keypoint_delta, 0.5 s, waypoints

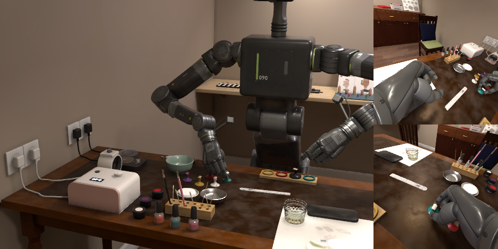R 150 640 1545, 45 89 -8, -17 0 -98, 6, tips 15 32 124, 15 61 125, 6 43 74, -10 40 66, -21 39 60. L 385 491 1349, -58 71 41, 58 0 82, 19, tips 15 -23 124, 16 -71 126, 6 -43 74, -10 -40 66, -21 -38 59. Base. Camera 662, 0 28 96, 100 0 0

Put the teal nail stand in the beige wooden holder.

R500500500499500495501500505t500506500i501493500m499500500r500500499l501500500 L499500500505500503499500497t500501500i499499500m500500500r500500500l500500500 B500499500
